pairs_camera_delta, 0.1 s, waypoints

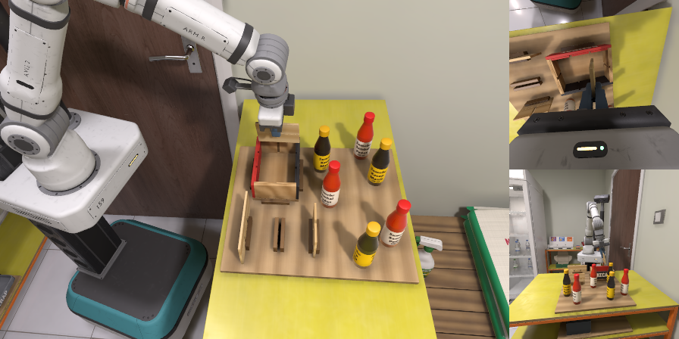R 51 -94 831, 13 47 87, 14 -88 45, 5. Base. Camera 1600, -7 -64 -77

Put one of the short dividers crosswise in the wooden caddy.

position x=+1 y=-1 z=+12 rotation rx=-0.1 ry=-1.9 rz=-2.9 grip=-4 | base forward=+0 left=+0 turn_left=+0.0
